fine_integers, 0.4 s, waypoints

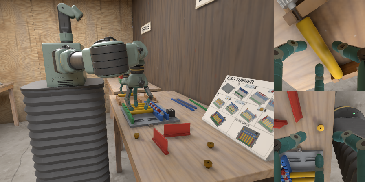R 338 -298 162, 0 0 -100, -85 53 0, 55, tips 0 -36 147, 31 18 147, -31 18 146. L 423 506 40, 0 0 -100, 1 -100 0, 53, tips 0 35 147, 30 -18 147, -30 -17 146. Base. Camera 171 -1009 387, 22 95 -21, 97 -23 -2
33804,-29809,16246,15254,-27444,21,5524,0,-3556,14680,3095,1816,14660,-3061,1782,14638,42288,50615,3995,31411,127,-31,5342,0,3466,14656,2997,-1764,14678,-3016,-1714,14635,0,0,0

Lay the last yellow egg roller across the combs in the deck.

33732,-29903,16285,15255,-27448,18,5522,0,-3565,14678,3084,1775,14664,-3045,1783,14643,42251,50577,3276,31479,108,-69,5376,0,3458,14658,2976,-1763,14680,-3003,-1696,14636,28,-64,8
